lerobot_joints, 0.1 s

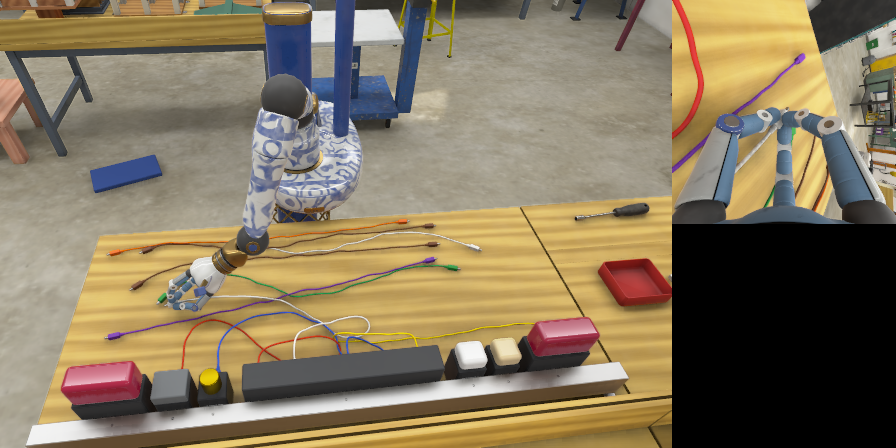R joints 4 49 -16 113 78 -37 42, 501 -323 46, 18 -80 -57, -79 -46 39, 6, tips 0 -13 146, 5 3 143, -12 7 146. Torso joints 525. Base. Camera 1170 -39 962, -69 10 -72, 12 99 2
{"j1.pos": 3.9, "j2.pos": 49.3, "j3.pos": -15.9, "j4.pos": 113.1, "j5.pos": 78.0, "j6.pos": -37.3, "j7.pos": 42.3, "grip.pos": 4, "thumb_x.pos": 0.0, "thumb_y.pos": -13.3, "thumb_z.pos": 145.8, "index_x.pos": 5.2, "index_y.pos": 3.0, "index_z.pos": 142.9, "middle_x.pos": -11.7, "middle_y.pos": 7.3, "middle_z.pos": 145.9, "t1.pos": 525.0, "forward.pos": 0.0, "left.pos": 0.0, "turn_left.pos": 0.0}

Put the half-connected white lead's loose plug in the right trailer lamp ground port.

{"j1.pos": 3.8, "j2.pos": 49.0, "j3.pos": -16.0, "j4.pos": 113.2, "j5.pos": 78.3, "j6.pos": -37.3, "j7.pos": 42.0, "grip.pos": 0, "thumb_x.pos": 0.0, "thumb_y.pos": -8.8, "thumb_z.pos": 143.8, "index_x.pos": 5.8, "index_y.pos": 3.6, "index_z.pos": 142.7, "middle_x.pos": -6.7, "middle_y.pos": -0.1, "middle_z.pos": 142.5, "t1.pos": 525.1, "forward.pos": 0.1, "left.pos": 0.2, "turn_left.pos": 0.0}
